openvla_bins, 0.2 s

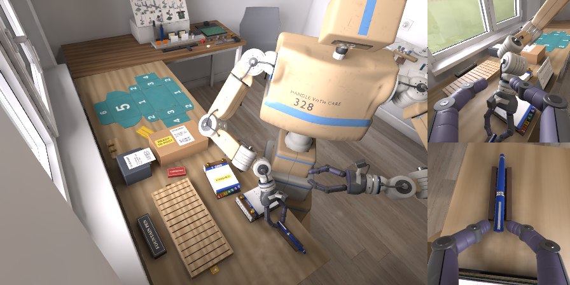R 251 307 969, 32 93 20, -82 38 -43, 21, tips 0 -19 145, 0 18 146. L 321 111 814, -94 -10 33, 32 -59 74, 29, tips 0 23 146, 0 -23 147. Base. Camera 914, 7 -69 -72

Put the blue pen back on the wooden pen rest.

127 127 128 128 128 128 48 128 128 128 128 128 128 128 128 128 128 128 128 60 128 128 128 128 128 128 128 128 128
